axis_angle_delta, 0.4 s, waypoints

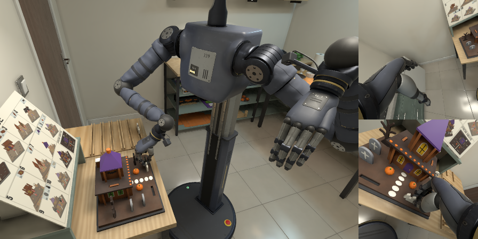R 358 -82 57, -2 0 -100, 89 -45 -1, 1, tips 15 37 124, 24 53 125, 6 54 125, -10 43 56, -22 41 51. L 288 426 438, 0 0 -100, -100 0 0, 96, tips 15 12 123, 21 -106 124, 4 -106 125, -13 -107 122, -28 -104 102. Base. Camera 720 514 731, -58 -61 -54, -73 68 3

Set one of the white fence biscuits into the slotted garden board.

right position: 0.0 0.0 -1.0; rotation: 0.82 -0.06 0.56 0.1; gripper: 0.0; thumb: 0.2 1.2 -0.4; index: -0.2 -0.7 -0.3; middle: 0.0 -0.5 -0.2; ring: 0.0 0.0 0.0; little: 0.0 0.0 0.0
left position: 0.0 0.0 0.0
base: 0.0 0.0 0.0
